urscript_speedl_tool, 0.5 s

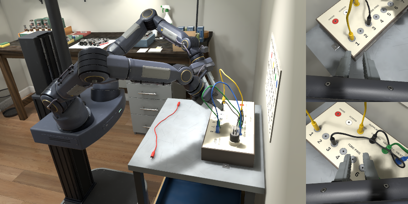R 215 520 919, 65 73 20, 42 -14 -90, 22. L 225 521 1119, 34 74 -58, -91 11 -39, 22. Base. Camera 1492, -4 47 88, 100 9 0

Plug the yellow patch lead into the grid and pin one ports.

speedl(in_tool([-0.108, -0.028, -0.144, 0.07, -0.57, -0.44]), a=5) # right
rq_move(205) # right
speedl(in_tool([-0.026, 0.058, -0.075, -0.07, -0.61, 0.36]), a=5) # left
rq_move(204) # left
set_base([0.001, 0.000, -0.001])
